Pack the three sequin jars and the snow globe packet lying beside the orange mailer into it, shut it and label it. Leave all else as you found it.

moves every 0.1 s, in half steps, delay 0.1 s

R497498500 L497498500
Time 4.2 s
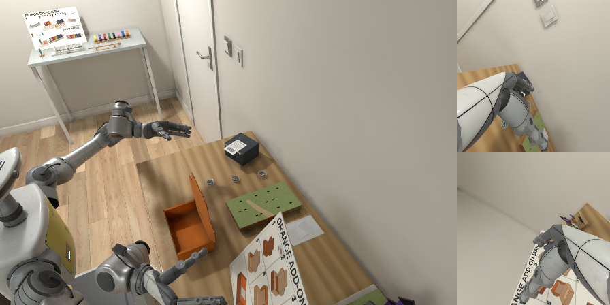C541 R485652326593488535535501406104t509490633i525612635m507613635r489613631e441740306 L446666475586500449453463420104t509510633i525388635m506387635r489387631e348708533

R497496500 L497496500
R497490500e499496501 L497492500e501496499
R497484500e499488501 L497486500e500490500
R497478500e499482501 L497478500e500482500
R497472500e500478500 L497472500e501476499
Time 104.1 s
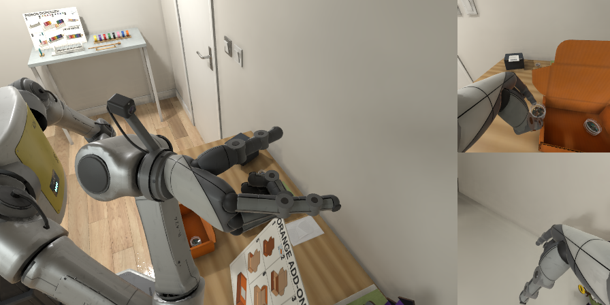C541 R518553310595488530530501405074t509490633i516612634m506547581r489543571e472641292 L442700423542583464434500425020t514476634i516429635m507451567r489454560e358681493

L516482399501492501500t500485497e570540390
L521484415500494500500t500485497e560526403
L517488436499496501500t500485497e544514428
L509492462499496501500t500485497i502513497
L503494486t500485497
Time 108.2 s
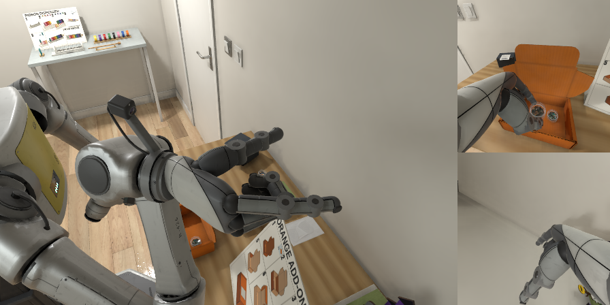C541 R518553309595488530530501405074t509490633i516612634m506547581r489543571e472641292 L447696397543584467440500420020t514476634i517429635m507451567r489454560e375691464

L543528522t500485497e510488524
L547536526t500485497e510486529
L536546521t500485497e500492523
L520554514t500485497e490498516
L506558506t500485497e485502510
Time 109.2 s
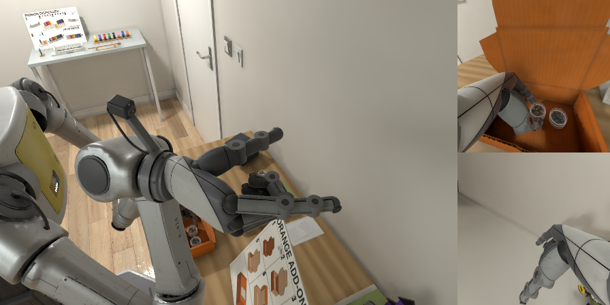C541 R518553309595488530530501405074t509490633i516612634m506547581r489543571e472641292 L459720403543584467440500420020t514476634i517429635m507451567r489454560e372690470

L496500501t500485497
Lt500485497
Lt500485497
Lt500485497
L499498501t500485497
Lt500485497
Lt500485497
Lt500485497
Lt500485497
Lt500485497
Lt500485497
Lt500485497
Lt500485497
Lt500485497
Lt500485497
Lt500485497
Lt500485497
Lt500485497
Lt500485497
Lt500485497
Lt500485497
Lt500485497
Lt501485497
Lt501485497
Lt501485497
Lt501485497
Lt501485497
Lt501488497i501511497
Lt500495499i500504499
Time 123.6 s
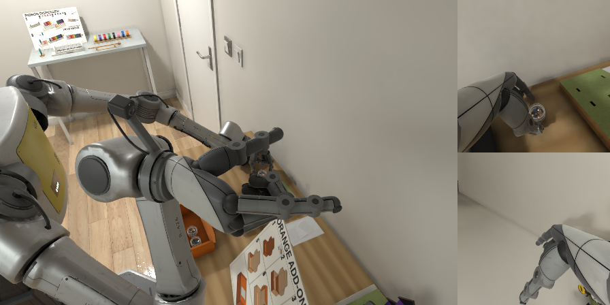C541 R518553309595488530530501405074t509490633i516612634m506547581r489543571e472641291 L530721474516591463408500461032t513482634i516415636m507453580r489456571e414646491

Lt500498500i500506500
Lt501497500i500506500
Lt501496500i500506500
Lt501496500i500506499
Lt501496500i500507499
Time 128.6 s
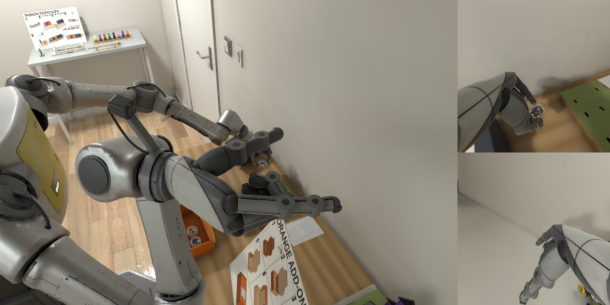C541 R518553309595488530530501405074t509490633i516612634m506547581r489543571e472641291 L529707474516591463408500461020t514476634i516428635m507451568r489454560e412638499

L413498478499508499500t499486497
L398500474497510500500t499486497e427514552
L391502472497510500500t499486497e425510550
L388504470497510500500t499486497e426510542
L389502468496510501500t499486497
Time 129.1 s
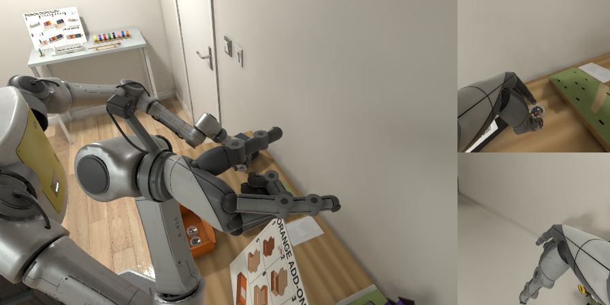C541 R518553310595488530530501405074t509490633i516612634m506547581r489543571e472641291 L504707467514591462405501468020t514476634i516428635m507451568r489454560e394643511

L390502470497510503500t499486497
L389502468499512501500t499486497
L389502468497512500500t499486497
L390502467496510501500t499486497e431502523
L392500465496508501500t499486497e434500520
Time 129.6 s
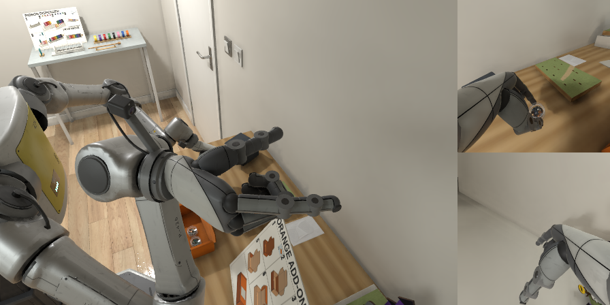C541 R518553310595488530530501405074t509490633i516612634m506547581r489543571e472641291 L475708459511591459403501476020t514476634i516428635m507451568r489454560e372646520

L397496457499506501500t499486497
L401492447499504501500t499486497
L410488432497500500500t499486497
L418482421497496500500t499486497e469540481
L432476412499490501500t499486497
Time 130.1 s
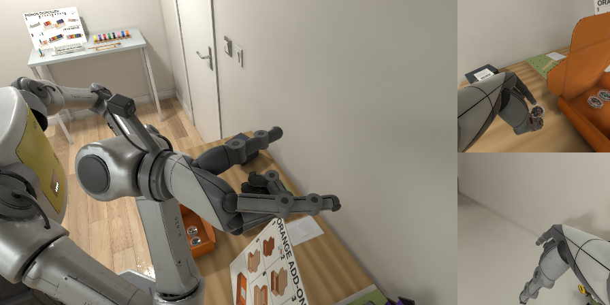C541 R518553310595488530530501405074t509490633i516612634m506547581r489543571e472641292 L449705444510590458403501478020t514476634i516428635m507451568r489454560e355652521

L446472406499486501500t499486497
L460470406499484501500t499486497
L471470409499484501500t499486497e544572428
L483476425501486501500t499486497
L489480445501490501500t498486497
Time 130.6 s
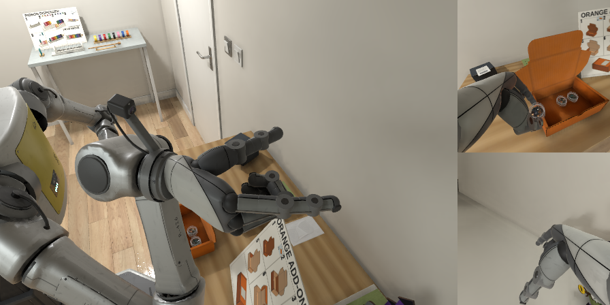C541 R518553310595488530530501405074t509490633i516612634m506547581r489543571e472641292 L438698421516590459406500465020t514476634i516428635m507451568r489454560e357669507

L494488469500494500500t498486497
Lt498486497
Lt498486497
Lt498486497
Lt498486497
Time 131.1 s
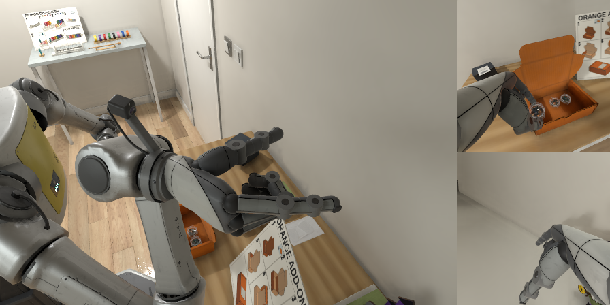C541 R518553310595488530530501405074t509490633i516612634m506547581r489543571e472641292 L438696415517590460408500461020t514476634i516428635m507451568r489454560e362676499

Lt498486497
L499500499t498486497
Lt498486497
L499500501t498486497
Lt498486497
Lt498486497
Lt498486497
Lt498486497i502515496
Lt498486497
Lt498486497
Lt498486497
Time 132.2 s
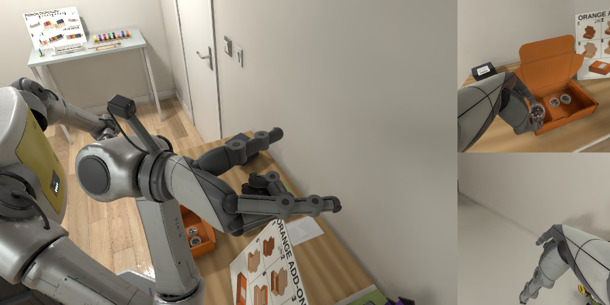C541 R518553309595488530530501405074t509490633i516612634m506547581r489543571e472641292 L438696415517590460408500461020t514476634i516428635m507451568r489454560e362676499

Lt498486497
Lt498486497
Lt498486497
Lt498486497
Lt498486497
Lt498486497
Lt498486497
Lt498486497
Lt498486497
Lt498486497
Lt498486497
Lt498486497
Lt498486497
Lt498486497
Lt498486497
Lt497486497
Lt497486497
Lt497486497
Lt497486497
Lt497486497
Lt497486497
Lt497486497
Lt497486497
Lt497486497
Lt497486497
Lt497486497
Lt497486497
L506502500t497486497
L524512498t497486497
L542524496t497486497
L549534495500502500500t497486497e528496494
L545542496t497486497e523498494
L528552499t497486497e504506493
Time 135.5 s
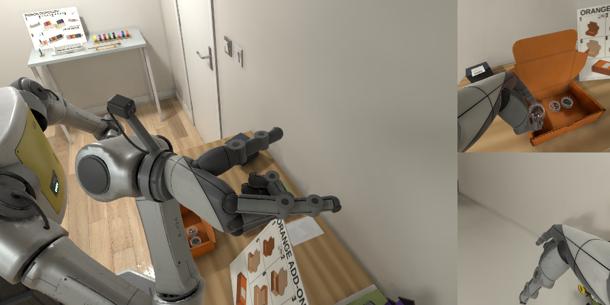C541 R518553309595488530530501405074t509490633i516612634m506547581r489543571e472641292 L446701414517590460408500462020t514476634i516428635m507451568r489454560e367676497

L513558501t497486497e487512490
L501556501t497486497e481512490
L497550500t497486497e481512490
L497542500t497486497e486510492
L496538499t501486497i502514496e490508493
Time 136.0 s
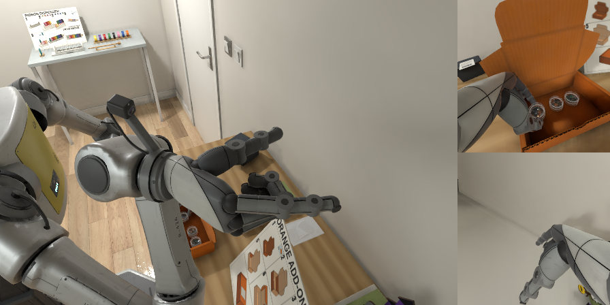C541 R517553310595488530530501405074t509490633i516612634m506547581r489543571e472641292 L451715414517590460408501462020t514476634i516428635m507452568r489454560e365678495

L494538497t501486497
Lt501486497
Lt501486497
Lt501486497
Lt501486497
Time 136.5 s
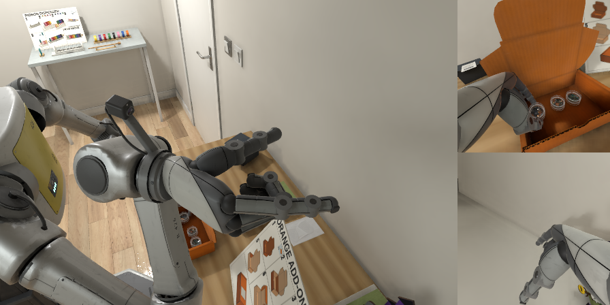C541 R517553309595488530530501405074t509490633i516612634m506547581r489543571e472641292 L451716415520591463408504462020t514476634i516428635m507452567r490454559e365679494

Lt501486497
Lt501486497
Lt501486497
Lt501486497
Lt501486497
Lt501486497
Lt501486497
Lt501486497
Lt501486497
Lt501486497
Lt501486497
Lt501486497
Lt501486497
Lt501486497
Lt501486497
Lt501486497
Lt501486497
Lt501486497
Lt501486497
Lt501486497
Lt501486497
Lt501486497
Lt501486497
Lt501486497
Lt501486497
Lt501486497
Lt501486497
Lt501486497
Lt501486497
Lt501486497
Lt501486497
Lt501486497
Lt501486497
Lt501486497
Lt501486497
Lt501486497
Lt501486497
Lt501486497
Lt501486497
Lt501489498i502511497
Lt500496499i500504499
Lt500501500i500499500m500500499r500500501
Lm500500499r500500501
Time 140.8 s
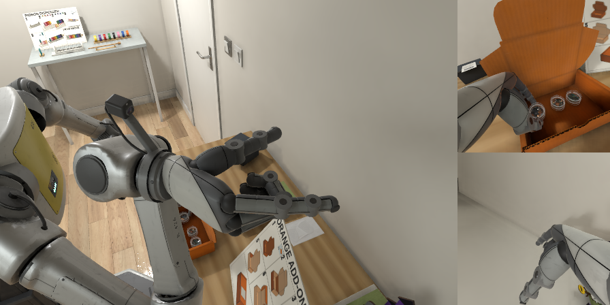C541 R517553309595488530530501405074t509490633i516612634m506547581r489543571e472641292 L451716415520591463408505462020t514477634i516428635m507452567r490454559e365679494

Lt500501500i500499500m501500500r500500501
Lm501500501r500499500
Lt500503500i500497500r500499500
Lt499506500i500492500m501500504r500501502
Li500491500m501501506r499503508
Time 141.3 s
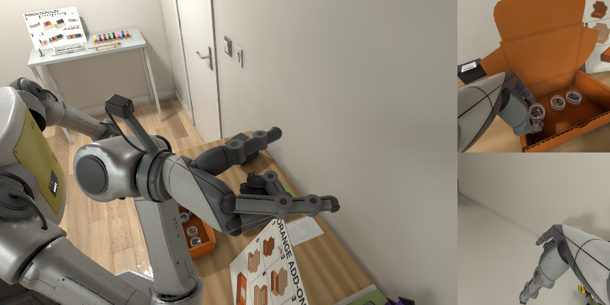C541 R517553309595488530530501405074t509490633i516612634m506547581r489543571e472641292 L451716415520591463408504462025t514480634i516425635m506452567r490454559e365679494

Lt499503500m501500512r499502508
L497534497t500499500r499501513
Lm501499510r499499511
R506502506499500501500 L503530500m501498509r499499510
R513506515495498509500 L504506501m501498510r499498508
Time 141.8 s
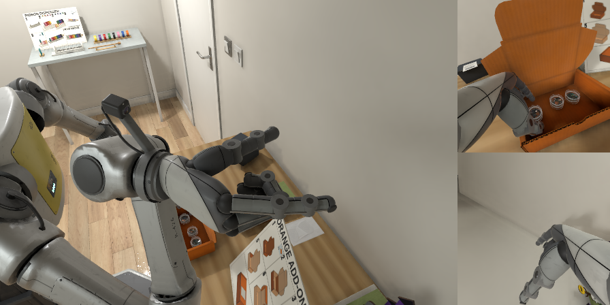C541 R516553309595487530530501405074t509490633i516612634m506547581r489543571e472641292 L450716414520591463408505461030t513483634i516417635m506456576r490458570e364679494

R519508527490494519500 L504474504m501496509r499498507
R522506535486492526500 L497438511490496504500m500495508e510480521
R515504539482490530500e518450498 L483418523492490500500m500498499r500500498e501478525
R506500534484490529500e500434453 L470440537493484496500m500501495r501501495e471490522
R506500531486492526500e470406390 L461470549493478493500m500501496r501501494e444498518
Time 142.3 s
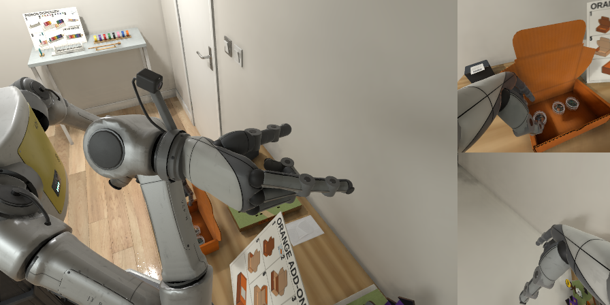C541 R523556318593511536537497407074t509490633i516612634m506547581r489543571e476633292 L450703418521589460410501456032t513482634i516417636m507451585r489456576e366677497

R510506529486492526500e461396390 L464486557493474490500m500501496e428500517
R516510532485490530500e470400427 L468492574493468490500e418496519
R523512542482488533500e484406459 L474494591491466489500e414488520
R525510546481488534500e491412480 L485490602490466487500e418480521
R524510545482488536500e499420496 L495486609490466487500e428476523
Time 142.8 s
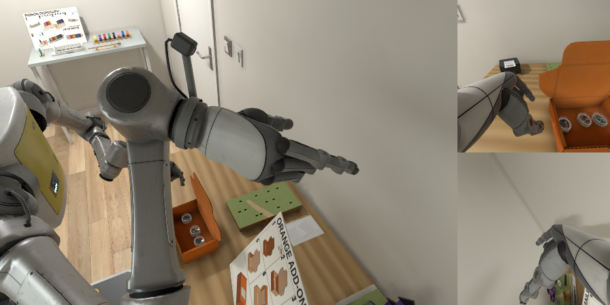C541 R528560327583540539544494410074t509490633i516612634m506547581r489543571e470607272 L442699437539584461425504434031t513482634i516417635m507452580r489457571e346675502

R522512543484488534500e503428508 L501484609493466487500e442474522
R524516545482488533500e509436517 L505482607493466487500e454474519
R526526548482490533500e513444527 L509482609491468486500e459474516
R528540552485490533500e516454532 L511482607493468487500e465478513
R529558559485490533500e518460534 L509482609493468487500e472482509
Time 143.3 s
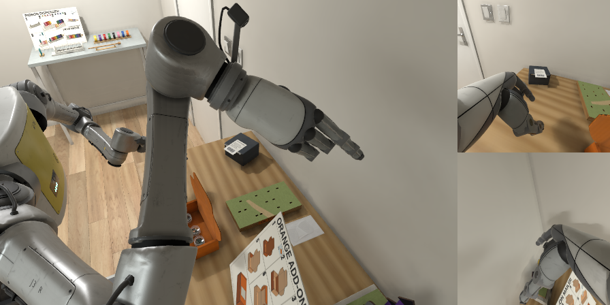C541 R535567340563569536553495416074t509490633i516612634m506547581r489543571e471588275 L445694467559575469449504414031t513482634i516417635m507452580r489457571e330667508

R530574562485492530500e515466534 L509482606490468487500e476486508
R524586559488494524500e513472529 L509482603490468487500e483490506
R521592553490496519500e512478525 L509482592494470489500e490494502
R518598548493498513500e512484525 L506486572497476492500e497498500
R515600545496500510500e516504527 L502492547497484494500
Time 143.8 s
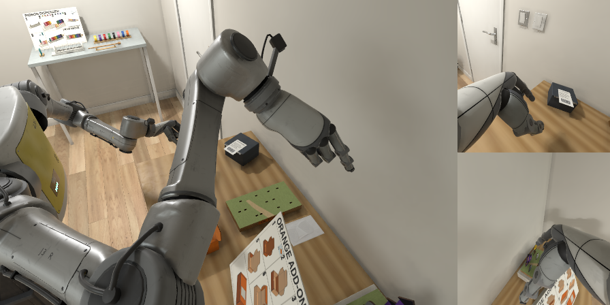C541 R541589355543586529558498419074t509490633i516612634m506547581r489543571e475579283 L448689495573566481475501403031t513482634i516417635m507452580r489457571e324663511

R512602542499500507500e523530531 L502496521
R512604539497502506500e528546535 L500498506
R512604539499502504500e526548536
R512604539499502504500e525548541
R511602538499502504500e523552542
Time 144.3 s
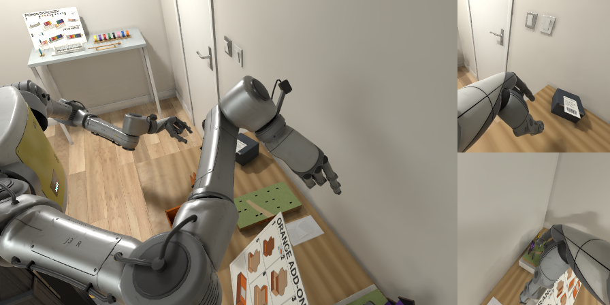C541 R545617366537589526557500418074t509490633i516612634m506547581r489543571e481586291 L449688500575564484479500402031t513482634i516417635m507452580r489457571e323662511

R509604539499502504500e522556543
R511600538497502503500e519550546
R511600538497502503500
R511602541499502504500
R511602538499502504500
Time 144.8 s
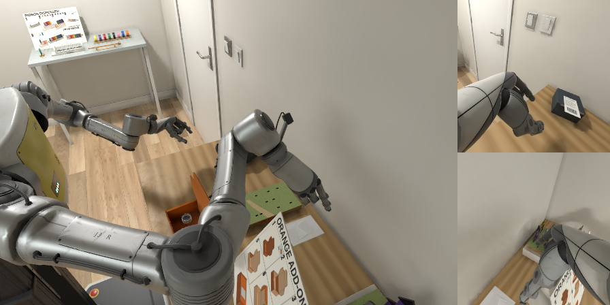C541 R549646377534591522555500417074t509490633i516612634m506547581r489543571e486600303 L449689500575565484479500402031t513482634i516417635m507452580r489457571e323663511

R511602538499502504500
R511602538497504503500
R512602539497504503500
R512602539499502504500
R511600538499502504500e494554567
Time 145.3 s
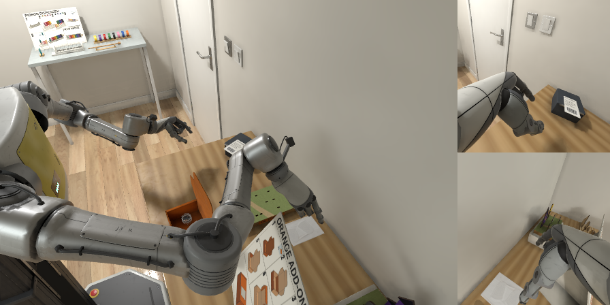C541 R552674388530594519553500415074t509490633i516612634m506547581r489543571e488617318 L449689500575565484479500402031t513482634i516417635m507452580r489457571e323663511

R511600535497502503500e490550571
R512598537497502503500e486552578
R509592534e483552572
R506568525499502501500e484538560
R505542515
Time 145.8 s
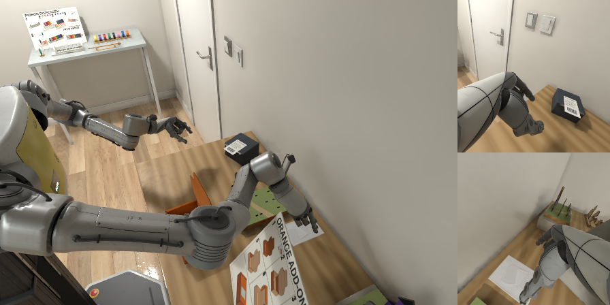C541 R555701398526595516551500414074t509490633i516612634m506547581r489543571e485631336 L449689500575565484479500402031t513482634i516417635m507452580r489457571e323662511

R502516507
R499502499
hold
hold
hold
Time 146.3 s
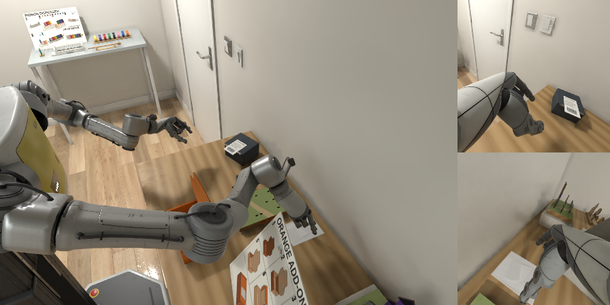C541 R556705400526595516551500414074t509490633i516612634m506547581r489543571e483634341 L449689500575564484479500402031t513482634i516417635m507452580r489457571e323663511

hold
L500498497
R499498496
L499498496
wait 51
R500520500
R501542504
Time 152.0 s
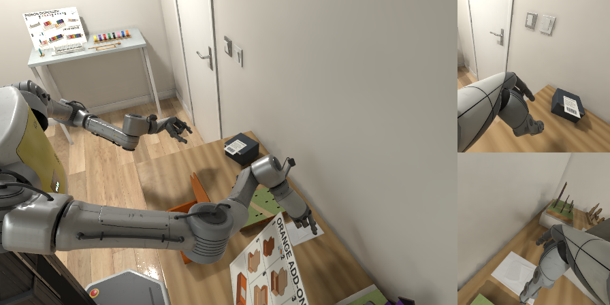C541 R556705400526595516551500414074t509490633i516612634m506547581r489543571e483634341 L449689499575564484479500402031t513482634i516417635m507452580r489457571e323663511

R503548506
R504546507
R504540504
R503534500
R503530500
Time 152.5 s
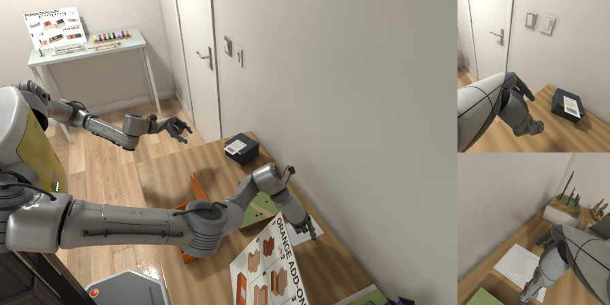C541 R557717402526595516551500414074t509490633i516612634m506547581r489543571e479641349 L449689499575565484479500402031t513482634i516417635m507452580r489457571e323663511

R503528500
R501516499
hold
hold
hold
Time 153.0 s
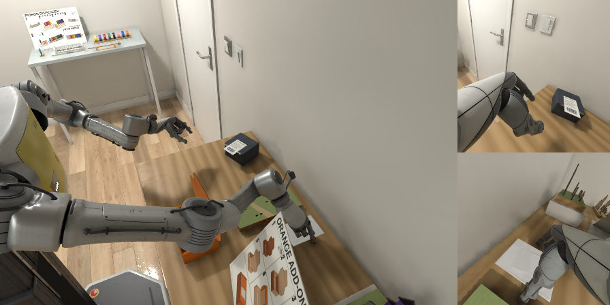C541 R558723402526595516551501414074t509490633i516612634m506547581r489543571e476644353 L449689499575564484479500402031t513482634i516417635m507452580r489457571e323663511

hold
R499500496501502501500
hold
R499500496501500501500
hold
L500496497
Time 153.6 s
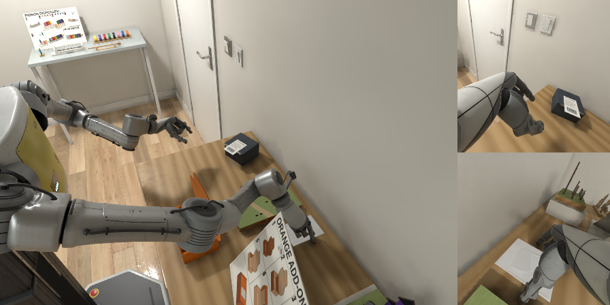C541 R558723402525595517550502414074t509490633i516612634m506547581r489543571e477644353 L449689499575564484479500402031t513482634i516417635m507452580r489457571e323663511

Ri501500500
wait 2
Rt501504501i500492502
R499500499t501508501i499489502
Rt502511501i500485502
Rt502512500i500484501
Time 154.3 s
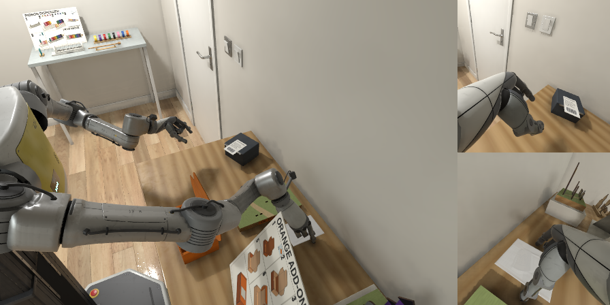C541 R558722402525595517550502414068t509493634i516608635m506547581r489543571e477644353 L449688499575564484479500402031t513482634i516417635m507452580r489457571e323663511

Rt502512500i500485500
Rt502512500i499486500
Rt502512501i499486501
Rt502514501i499485501
R497506497t502513501i500486501
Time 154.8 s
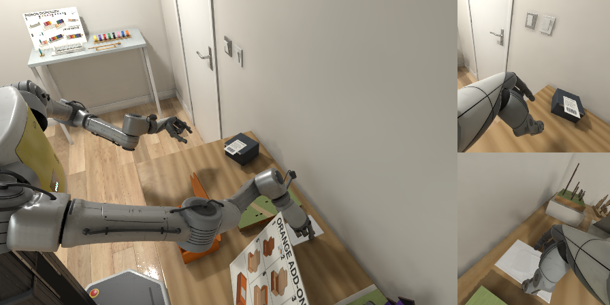C541 R559722402525595517550502414047t512508634i516594635m506547581r489543571e477644353 L449688499575564484479500402031t513482634i516417635m507452580r489457571e324663511

Rt500499500i500497500
Rt500504500i501495500m500500499r500500499
Rt500508500i501491500m500500496r500500497
Rt500508500
Rt500508500m500500497r500500497
Rt500508500m500500497r500500497
hold
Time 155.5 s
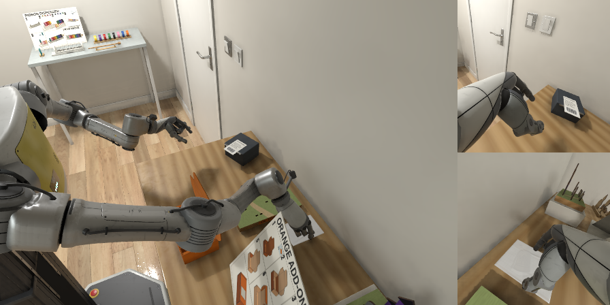C541 R559722402525595517550502413046t512508634i516593636m506547577r489543568e477644354 L449688499575564484479500402031t513482634i516417635m507452580r489457571e324663511

Rt500508500m500500497r500500497
Rt500508500m500500497r500501497
hold
Rt500508500m500500497r500501497
hold
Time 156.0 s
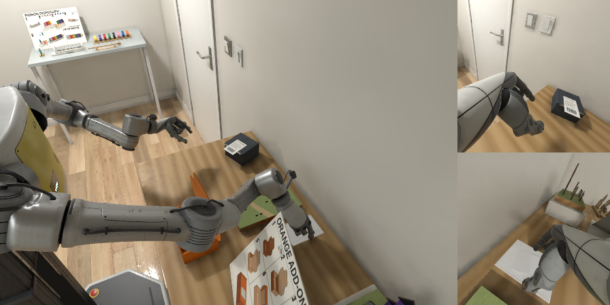C541 R559722402525595517550502413046t512508634i516593636m507547572r489544564e477644354 L449688499575564484479500402031t513482634i516417635m507452580r489457571e324663511

Rt500508500m500500497r500501498
hold
Rt500508500m500501498r500502499
hold
R497502497
R497482497e508486491
R499458496e518472481
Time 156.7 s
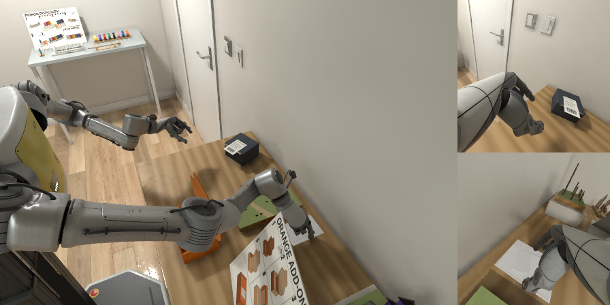C541 R558722402525595517550502413046t512509634i517593636m507548568r489546561e477644353 L449688499575564484479500402031t513482634i516417635m507452580r489457571e324663511

R499436496t500507500e521464476
R497426497t500508499i500493499e519462477
R497502497500500500500t499497500i499498500m500499512r500497511e496504513
Rt500499500i499496500
Rt500501500i499496500
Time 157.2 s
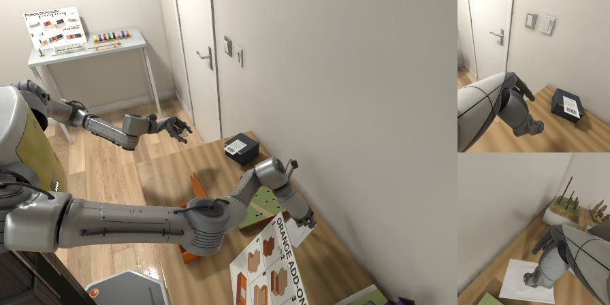C541 R558712402525595517550502414029t513519634i517580635m507548571r489545563e481638348 L449688499575564484479500402031t513482634i516417635m507452580r489457571e323662511

Rt501507500i500494500m500500503
Rt502510500
R497498494t500504499i500495499m500500499r500500499
Rt500507498i501490498m500500497r500500497
Rt500499500i500503500m500500501r501500500
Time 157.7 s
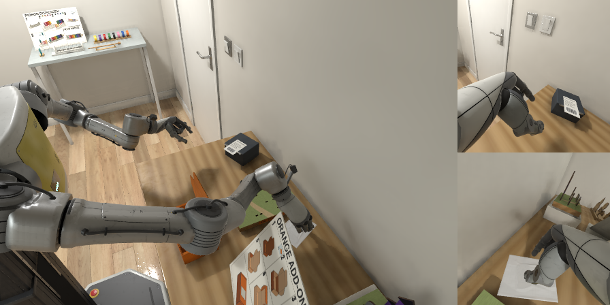C541 R558715402525595517550502414021t514524634i516575635m507547580r489543571e480639349 L449688499575564484479500402031t513482634i516417635m507452580r489457571e323663511

R496498499500498500500t499495501i500509501m500500502r500500501
R491498497500494500500t498491501i499514501
R490500496501492499500t498490500i499512500
R491500497501490499500t498489500i499511500
R491500497500490500500t498489500i500511500
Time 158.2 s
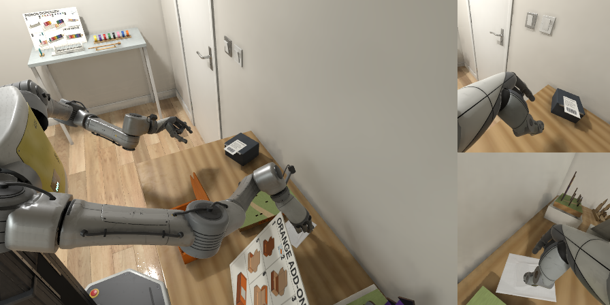C541 R557715402525595518553502415032t513518634i516584635m507547580r489544571e480639346 L449688499575564484479500402031t513482634i516417635m507452580r489457571e323663511

R489500497500488500500t498489500i500511500
R489500497499488499500t498489500i500511500
R490500496499488499500t498489500i500511500
R491500497500490500500t498489500i500511500
R493498499501492499500t499492499i501508499
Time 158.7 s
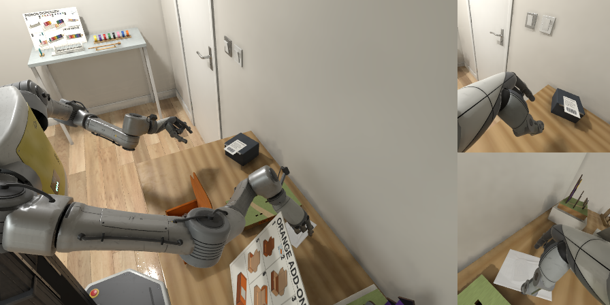C541 R555716402524595519562500422059t510500634i516603636m507547580r489544571e481639341 L449688499575564484479500402031t513482634i516417635m507452580r489457571e323663511

R494498497501494499500
R496500496500496500500
R496506499
R496514499
R499518499
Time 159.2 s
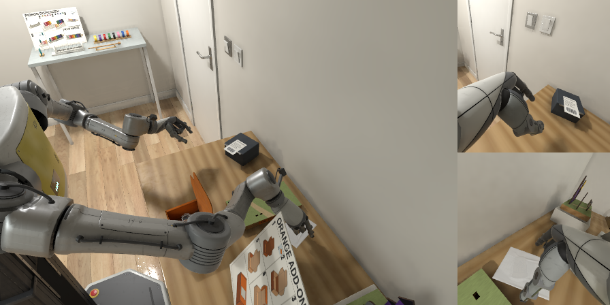C541 R554716402523595521566500425071t509492633i517610635m507547580r489544571e481639339 L449688499575564484479500402031t513482634i516417635m507452580r489457571e323663511

R500520497
R499520496
R497518497
R497510497
hold
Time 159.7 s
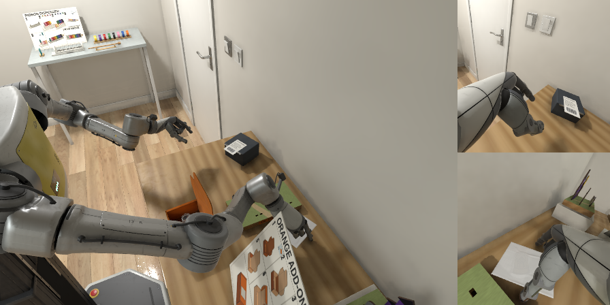C541 R554722402523595521566500425071t509492633i517610635m507547580r489544571e480643341 L449688499575564484479500402031t513482634i516417635m507452580r489457571e323663511

R499502499
hold
R499502499500498500500
R500502497501498501500
R500502497503500503500
